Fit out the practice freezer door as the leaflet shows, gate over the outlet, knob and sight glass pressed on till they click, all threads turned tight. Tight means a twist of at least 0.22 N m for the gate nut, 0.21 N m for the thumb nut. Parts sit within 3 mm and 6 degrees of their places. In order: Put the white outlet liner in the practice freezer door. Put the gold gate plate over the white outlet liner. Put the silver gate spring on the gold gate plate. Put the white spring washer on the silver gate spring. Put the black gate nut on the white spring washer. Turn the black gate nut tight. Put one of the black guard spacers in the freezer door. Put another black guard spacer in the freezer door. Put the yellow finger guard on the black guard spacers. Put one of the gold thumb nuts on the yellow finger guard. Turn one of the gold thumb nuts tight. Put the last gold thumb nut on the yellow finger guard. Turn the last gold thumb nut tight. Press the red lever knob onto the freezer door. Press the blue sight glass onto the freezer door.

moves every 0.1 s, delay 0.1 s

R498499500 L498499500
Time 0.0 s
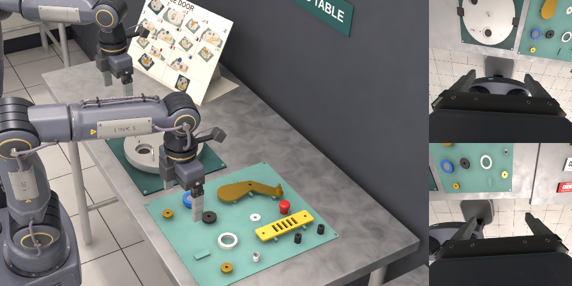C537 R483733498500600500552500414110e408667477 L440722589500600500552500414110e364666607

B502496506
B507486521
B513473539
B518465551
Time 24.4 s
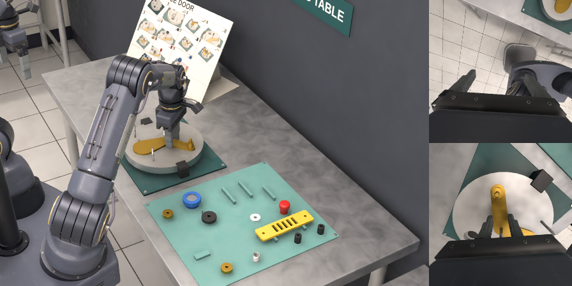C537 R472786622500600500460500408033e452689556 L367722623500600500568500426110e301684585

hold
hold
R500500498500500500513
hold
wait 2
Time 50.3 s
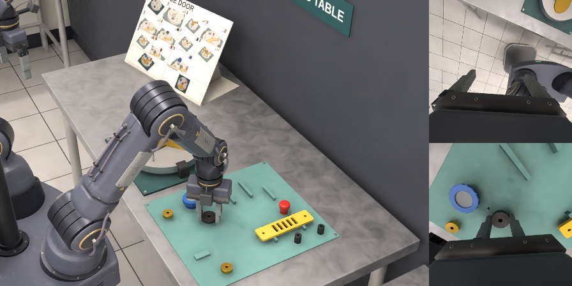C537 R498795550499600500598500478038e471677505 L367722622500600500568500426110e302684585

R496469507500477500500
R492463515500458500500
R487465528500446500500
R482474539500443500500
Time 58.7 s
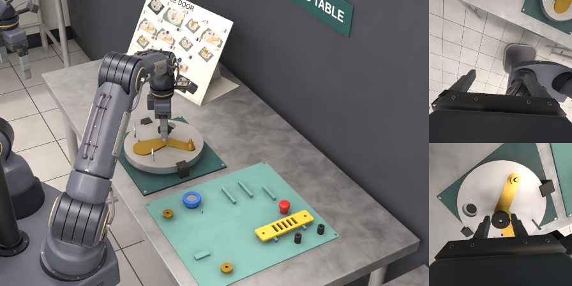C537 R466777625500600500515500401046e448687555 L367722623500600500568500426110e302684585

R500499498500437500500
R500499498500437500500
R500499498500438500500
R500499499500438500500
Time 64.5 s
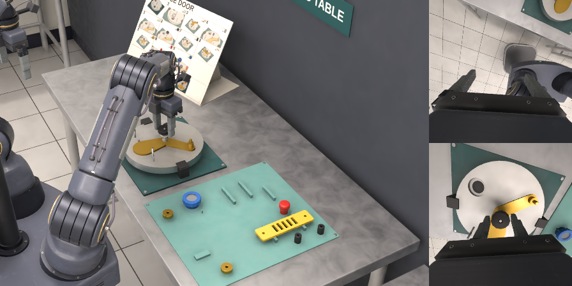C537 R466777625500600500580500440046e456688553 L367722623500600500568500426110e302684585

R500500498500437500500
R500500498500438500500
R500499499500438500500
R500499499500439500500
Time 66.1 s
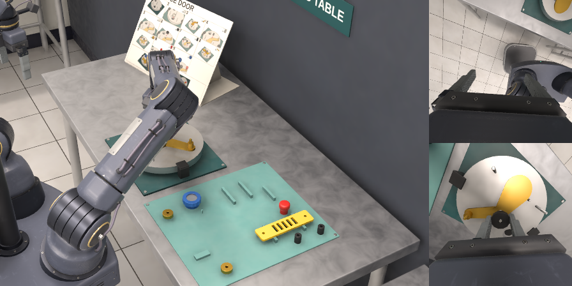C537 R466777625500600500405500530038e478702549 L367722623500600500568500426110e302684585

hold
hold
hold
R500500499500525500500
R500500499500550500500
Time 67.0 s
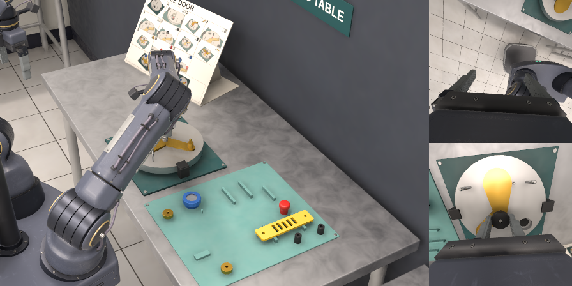C537 R466777625500600500464500593038e473698550 L367722623500600500568500426110e302684585

R500500499500562500500
R500500499500562499500
R500500499500561500500
R500500499500563500500
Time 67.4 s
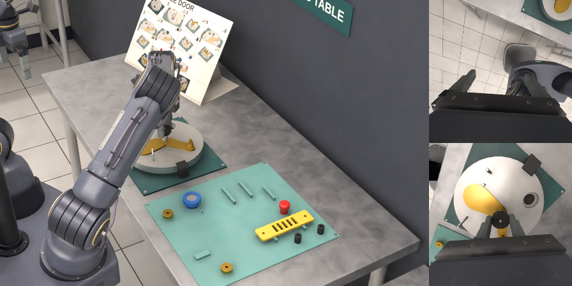C537 R466777625500600500560500580038e466693551 L367722623500600500568500426110e302684585

R500500499500562500500
R500500499500562500500
R500500499500561500500
R500500499500563500500e487496504
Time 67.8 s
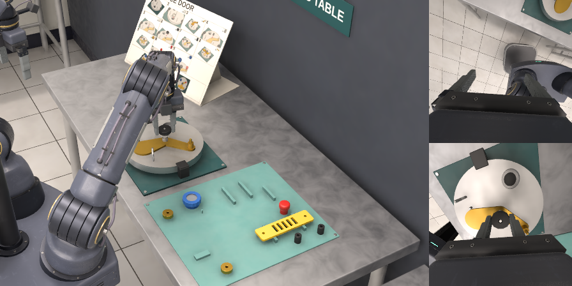C537 R466777625500600500600500503038e460690552 L367722623500600500568500426110e302684585

R500500499500562500500
R500500499500563500500
R500500499500562500500
R500500499500562500500
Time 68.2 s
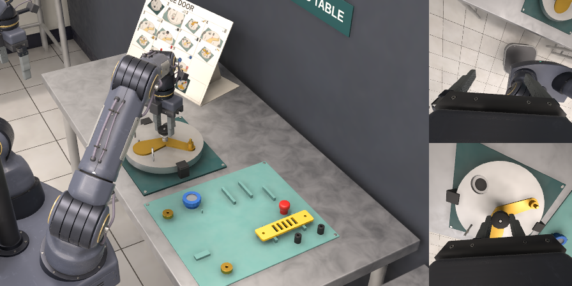C537 R466777625500600500565500424038e454688554 L367722623500600500568500426110e302684585

R500500499500562500500
R500500499500562500500
R500500499500563500500
R500500499500563500500
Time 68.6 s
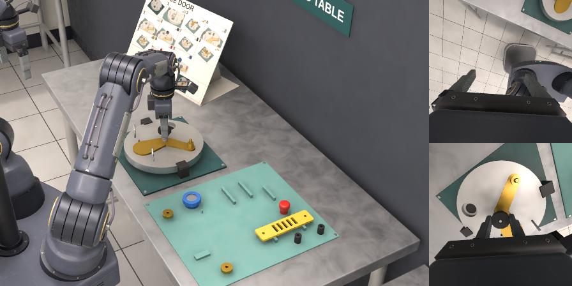C537 R466777625500600500492500400038e449687555 L367722623500600500568500426110e302684585

R500500499500561499500
R500500499500554499510
R500500499500513500508
R500500499500467500500
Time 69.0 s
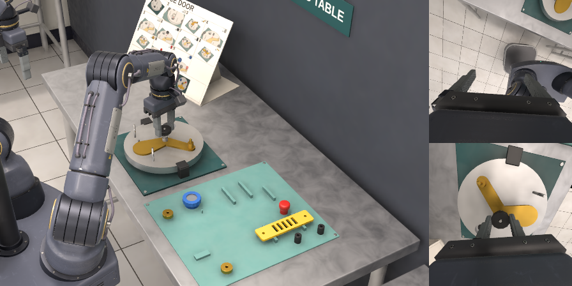C537 R466777625500600500424500435038e441687558 L367722623500600500568500426110e302684585

R500500499500442500500
R500500499500438500500
R500499498500437500500
R500498498500438500500
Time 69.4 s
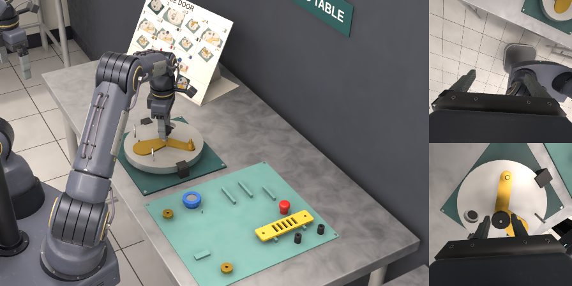C537 R466778625500600500504500400046e448687556 L367722623500600500568500426110e302684585

R500499498500438500500
R500499499500439501500
R500499499500439500500
R501499499500438500500
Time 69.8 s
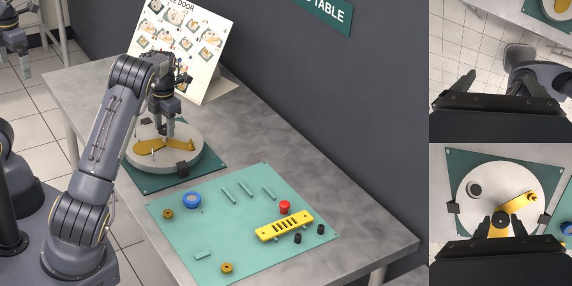C537 R466777625500600500574500432046e454688554 L367722623500600500568500426110e302684585

R500500498500439500500
R500500498500438500500
R500499499500439500500
R500499499500438500500
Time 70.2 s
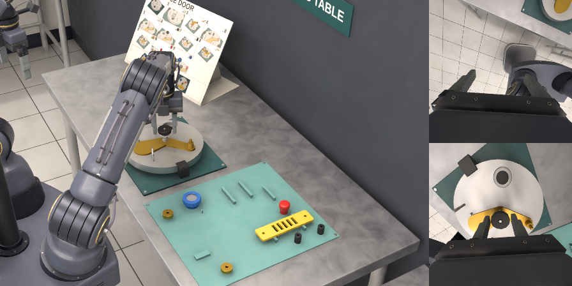C537 R467777625500600500597500525046e462691552 L367722623500600500568500426110e302684585

R500500499500437500500
R500500498500437500500
R500499499500438500500
R500499499500439500500
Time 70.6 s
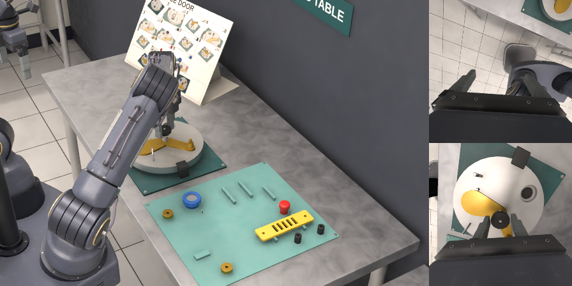C537 R467778625500600500550500587046e467693551 L367722623500600500568500426110e302684585

R500499499500439500500
R500500498500438500500
R500500498500437500500e515512498
R499500499500437500489
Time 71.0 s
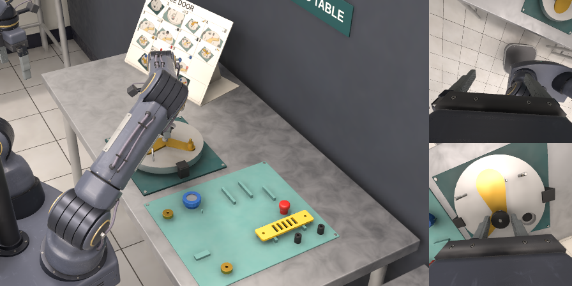C537 R467778625500600500454500589046e473698550 L367722623500600500568500426110e302684585

R500499499500437500500
R500499499500442500500
R500499499500463500500
hold
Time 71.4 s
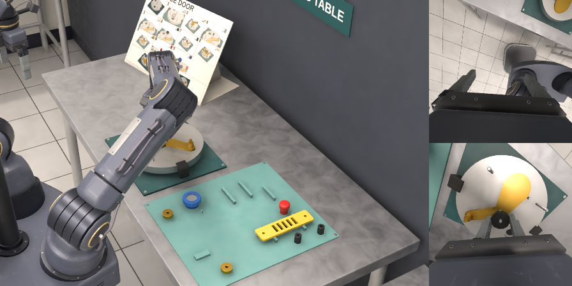C537 R466778625500600500407500536038e477701549 L367722623500600500568500426110e302684585

hold
R500499499500500500500
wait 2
R500499499500525501500
R500499499500550501500
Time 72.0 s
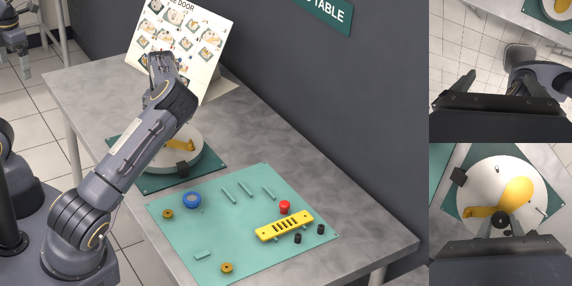C537 R466778625500600500409500541038e477701549 L367722623500600500568500426110e302684585

R500499499500562500500
R500499499501561500500
R500499499501561500500
R500499499500563500500
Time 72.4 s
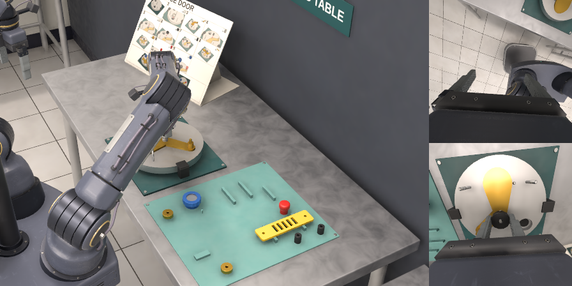C537 R467778625500600500464500593038e473698550 L367722623500600500568500426110e302684585

R500499499500562500500e490493502
R500499499500561500500
R500499499500562500500
R500499499500562500500
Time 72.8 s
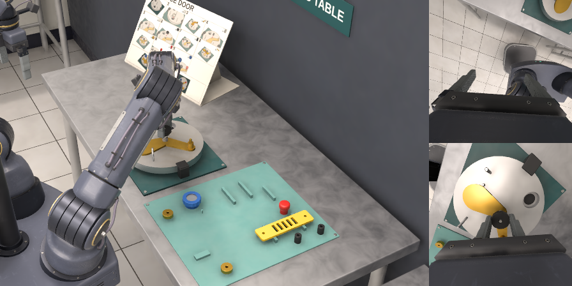C537 R467778625500600500550500586038e469695550 L367722623500600500568500426110e302684585

R500499499500562500500
R500499499500563500500
R500499499500562500500
R500499499500563500500
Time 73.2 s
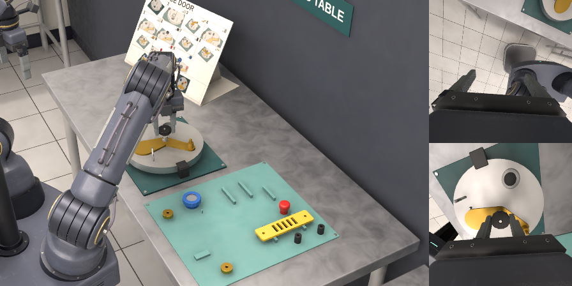C537 R466778625500600500600500504038e461690552 L367722623500600500568500426110e302684585

R500499499500563500500
R500499499500562500500
R500499499500561500500
R500499499500560500500
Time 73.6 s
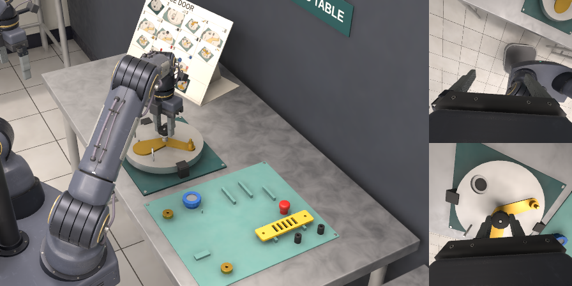C537 R466778625500600500565500424038e454688554 L367722623500600500568500426110e302684585

R500499499500546500500
R500499499500531500500
R500499499500522500500
R500499499500520500500
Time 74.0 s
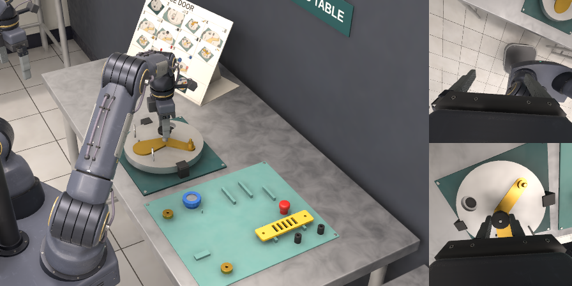C537 R466778625500600500518500402038e450687555 L367722623500600500568500426110e302684585

R500499499500520500500
R500499499500523500500
R500499499500537500500
R500499499500552500500
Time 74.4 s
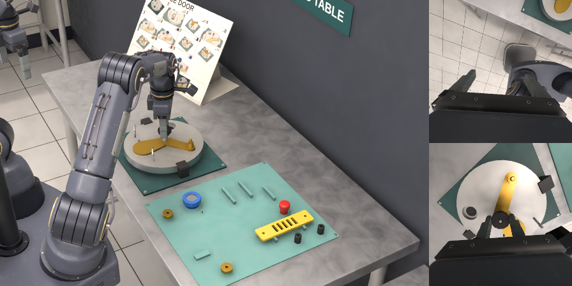C537 R466778625500600500479500402038e446687556 L367722623500600500568500426110e302684585

R500499499500559500500
R500499499500554500508
R500499499500513500500
R500499499500467500500
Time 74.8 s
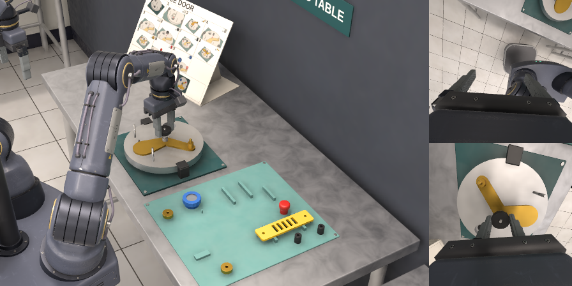C537 R466778625500600500424500435038e441687558 L367722623500600500568500426110e302684585

R500499499500442500500
R501500498500437500500
R500499498500438500500
R500499498500438500500
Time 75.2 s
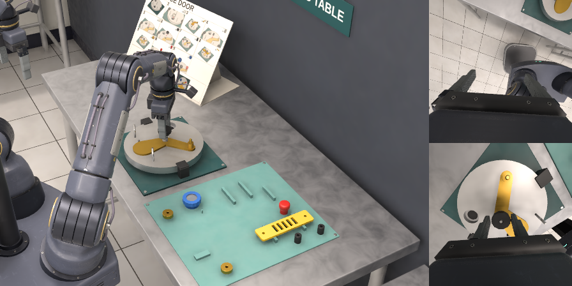C537 R466778625500600500504500400046e448687556 L367722623500600500568500426110e302684585

R500499498500438500500
R500500498500439500500
R500499498500438500500
R500499499500438500500
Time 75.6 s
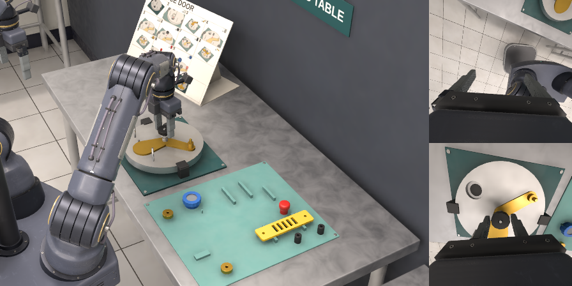C537 R466778625500600500580500440046e455688553 L367722623500600500568500426110e302684585

R500499499500437500500
R500500499500439500500
R500500498500438500500
R500499498500438500500
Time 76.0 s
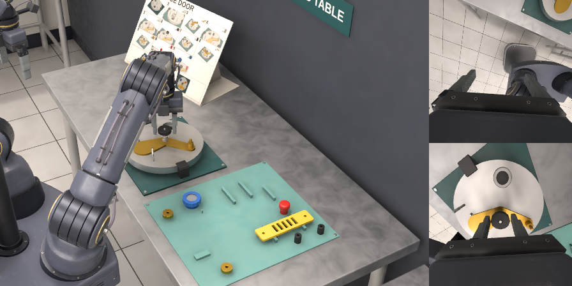C537 R467778625500600500596500527046e462691552 L367722623500600500568500426110e302684585

R500499499500439500500
R500499499500438500500e517510497
R500500499500438500500
R500499499500437500500
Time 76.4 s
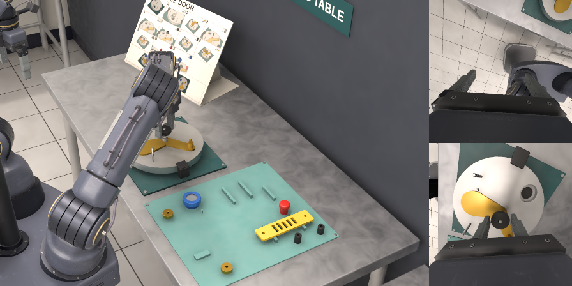C537 R467778625500600500541500591046e469695550 L367722623500600500568500426110e302684585

R500499498500437500500
R500499499500439500500
R500500498500437500500
R500500499500438500482
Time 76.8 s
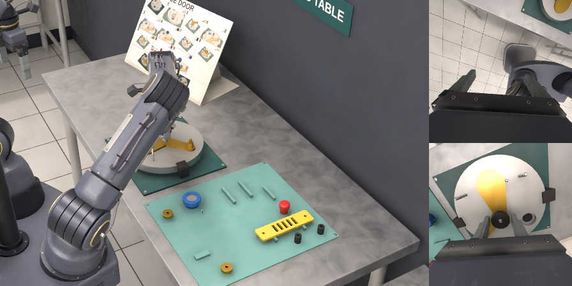C537 R467778625500600500454500589046e474698550 L367722623500600500568500426110e302684585

R500499499500437500500
R500499499500442500500
R500499499501462500500
R500500498500486501500
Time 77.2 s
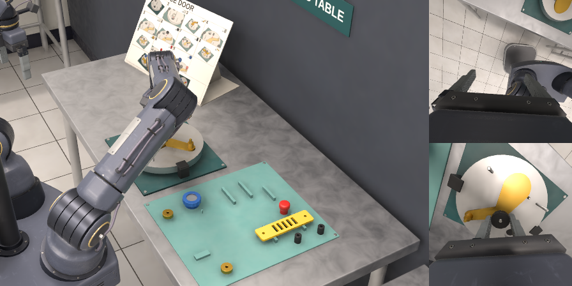C537 R467778625500600500406501535039e477701549 L367722623500600500568500426110e302684585

hold
hold
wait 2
R500500498501524500500
R500500498501547500500
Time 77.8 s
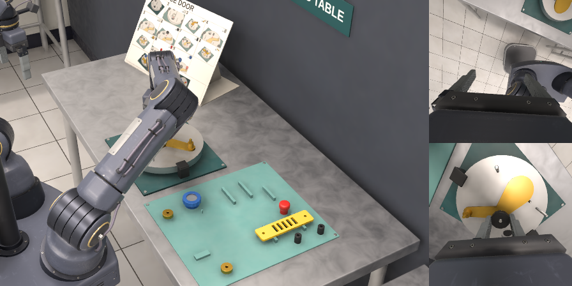C537 R467778625500600500405500530039e477702549 L367722623500600500568500426110e302684585

R500500498500558500500e493493501
R500500498500560500500
R499500498500559500500
R499500498500559500500
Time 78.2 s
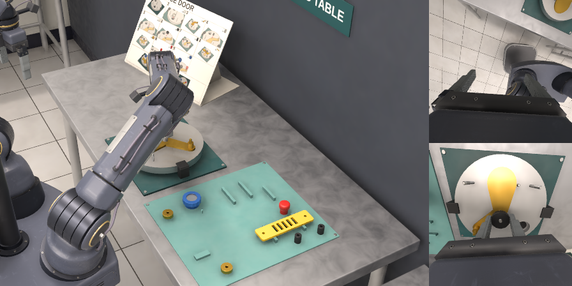C537 R467778625500600500451500587039e474699550 L367722623500600500568500426110e302684585

R499500499501559500500
R499500499501559500500
R499500499501559500500
R499500499501560500500
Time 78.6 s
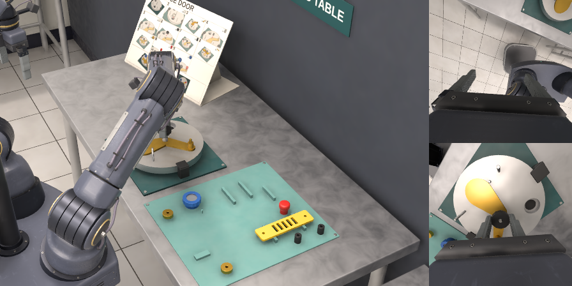C537 R467778625500600500532500595039e469695550 L367722623500600500568500426110e302684585

R499500499501558500500
R500500499500559500500
R500500499500558500500
R500500500500559500500
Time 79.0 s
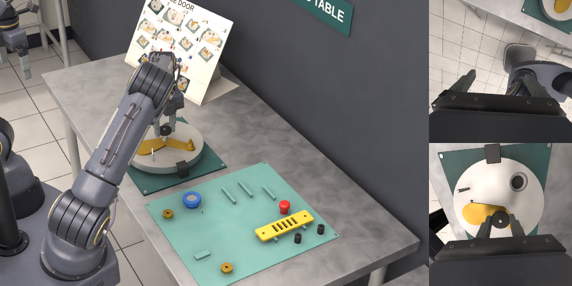C537 R467778625500600500596500528039e462691552 L367722623500600500568500426110e302684585

R500500500500560500500
R500500500500560500500
R500500500500559500500
R500500500500558499500
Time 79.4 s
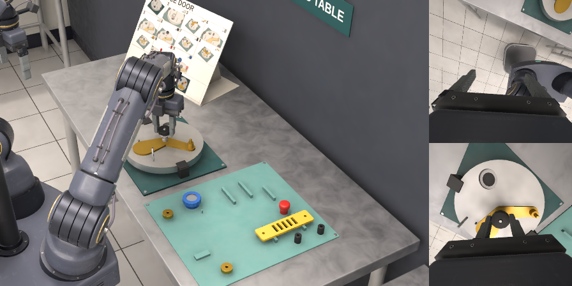C537 R466778625500600500589500455039e457689553 L367722622500600500568500426110e302684585

R501500499500558500500
R501500499500559500500
R501500499500559500500
R501500499500558500500
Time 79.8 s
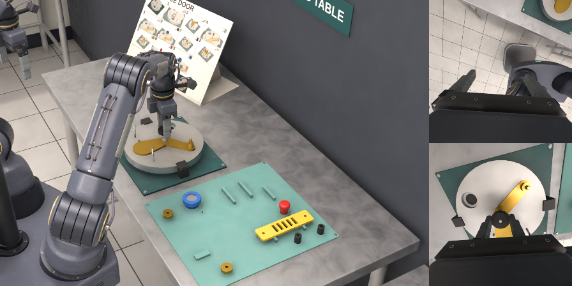C537 R466778625500600500525500403039e450687555 L367722623500600500568500426110e302684585

R501500499500558500500
R501500499500559500500
R501500499499559500500
R501500498499559500500
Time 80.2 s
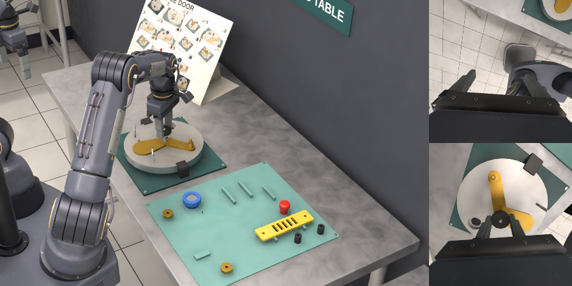C537 R466778625500600500436500424039e441687558 L367722623500600500568500426110e302684585

R501500498499558500500e486502505
R500500498500554500500
R500499498500491500500
hold
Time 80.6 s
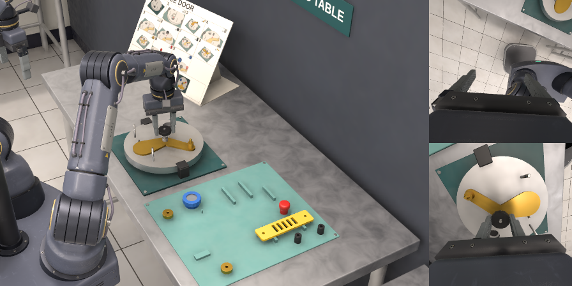C537 R466778625500600500401500483039e437687560 L367722623500600500568500426110e302684585

R500499499
hold
hold
R500499499501510500500
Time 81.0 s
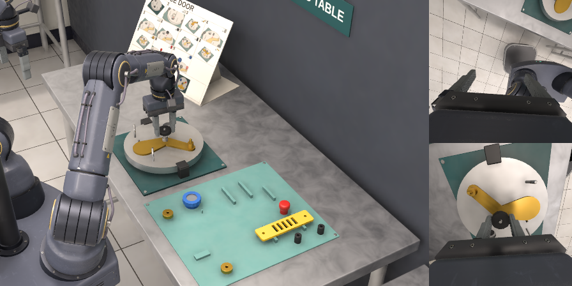C537 R466778625500600500408500460038e439687559 L367722623500600500568500426110e302684585

R500499499501520500500
R500499499500519500500
hold
hold
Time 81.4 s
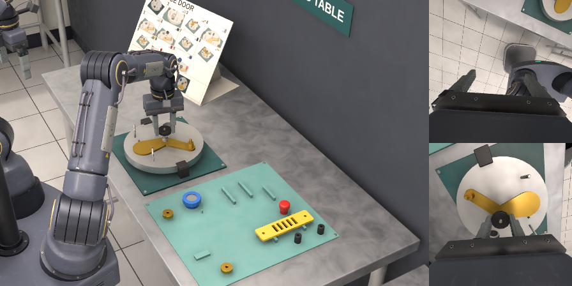C537 R466778625500600500403500475038e438687559 L367722623500600500568500426110e302684585

R500499499501505500513
hold
R500499499500504500500
hold
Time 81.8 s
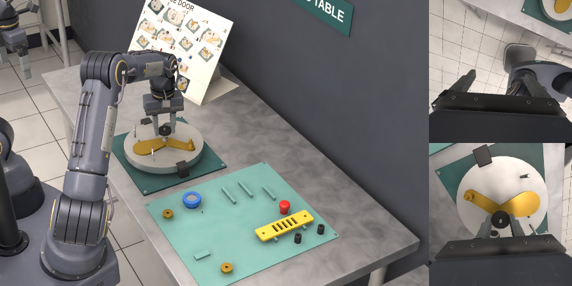C537 R466778625500600501403500476042e438687559 L367722623500600500568500426110e302684585

hold
hold
R500498498
R500491498
